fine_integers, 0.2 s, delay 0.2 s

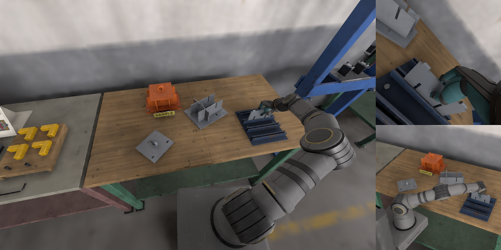R 563 -289 66, 3 0 -100, 99 14 3, 1, tips 13 31 104, 21 45 106, 5 45 105. Base. Camera 15 154 696, 61 -3 -79, -5 -100 0
56343,-28868,6647,20435,23613,296,100,1275,3130,10395,2058,4464,10584,478,4515,10468,0,0,0

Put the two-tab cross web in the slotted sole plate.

56358,-28939,11123,20426,23614,292,0,1400,4673,9814,1815,3594,10247,443,3823,10113,4,14,0
